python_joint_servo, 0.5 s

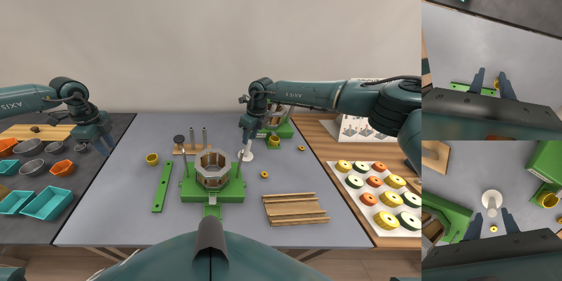R joints 96 24 -110 69 -78 76 3, 567 -158 114, -1 0 -100, 63 -78 -1, 42. L joints 106 61 -113 95 -83 80 -59, 476 355 151, 0 0 -100, 100 -1 0, 31. Torso joints 444. Base. Head 0 43. Camera 112 0 528, 73 0 -68, 0 -100 0
right.servo_j([1.672, 0.428, -1.916, 1.205, -1.365, 1.327, 0.059])
right.gripper.move(0.042)
left.servo_j([1.845, 1.067, -1.972, 1.650, -1.452, 1.399, -1.036])
left.gripper.move(0.031)
torso.move(0.444)
base.move(0.000, 0.000, 0.000)
head.move(-0.001, 0.750)

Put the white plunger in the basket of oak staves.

right.servo_j([1.624, 0.416, -1.928, 1.184, -1.388, 1.284, 0.055])
